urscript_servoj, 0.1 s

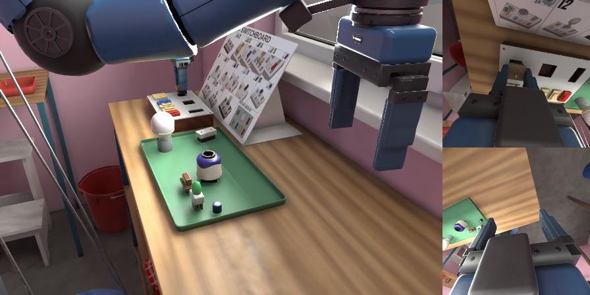R joints 9 26 89 0 -114 -9, 570 -294 279, 0 0 -100, 0 -100 0, 94. L joints 47 23 57 0 -80 -36, 411 568 81, 0 -1 -100, 20 -98 1, 35. Torso joints 831. Base. Camera 356 -625 457, 14 87 -46, 99 -17 -2
servoj([0.1603, 0.4515, 1.5464, 0.0003, -1.9980, -0.1601]) # right
rq_move(0) # right
servoj([0.8195, 0.4045, 0.9931, 0.0063, -1.4007, -0.6222]) # left
rq_move(161) # left
set_torso([0.831])
set_base([0.000, 0.000, 0.0000])

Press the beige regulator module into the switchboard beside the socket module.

servoj([0.8203, 0.4090, 0.9835, 0.0039, -1.3933, -0.6218]) # left
rq_move(255) # left
